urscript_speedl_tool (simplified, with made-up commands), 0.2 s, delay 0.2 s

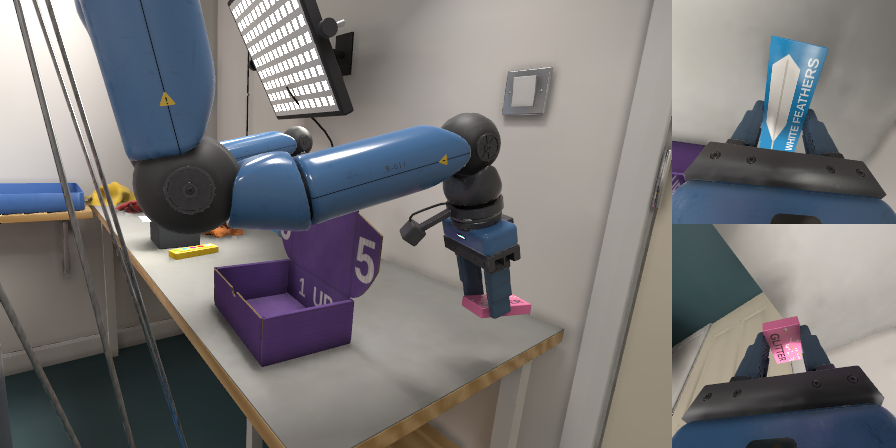R 227 201 518, 30 94 17, -33 -6 94, 44. L -93 226 961, 0 100 0, 83 0 56, 54. Base. Camera 311, 1 20 98, 100 -7 0

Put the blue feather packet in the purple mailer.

right: speedl(in_tool([0.000, 0.000, 0.000, 0.00, 0.00, 0.00]), a=5)
right: rq_move(140)
left: speedl(in_tool([0.000, -0.004, -0.005, 0.00, 0.00, 0.00]), a=5)
left: rq_move(115)
set_base([0.000, 0.000, 0.00])
